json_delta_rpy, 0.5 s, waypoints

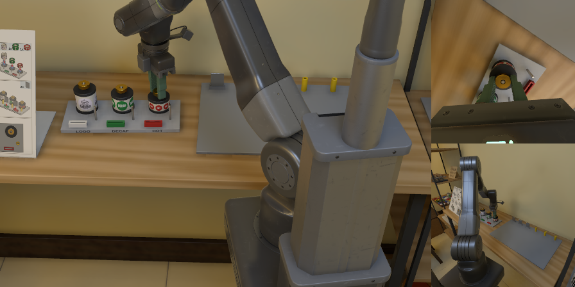R 557 244 67, 0 0 -100, -90 -43 0, 29. Base. Camera -807 298 975, 77 -12 -62, -14 -99 1

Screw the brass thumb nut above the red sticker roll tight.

{"arm": {"position": {"x": 1.5, "y": -2.8, "z": -0.6}, "rotation": {"roll": 0.4, "pitch": -0.3, "yaw": -62.3}, "grip": 0.40}, "base": {"forward": -0.1, "left": -0.1, "turn_left": 0.0}}
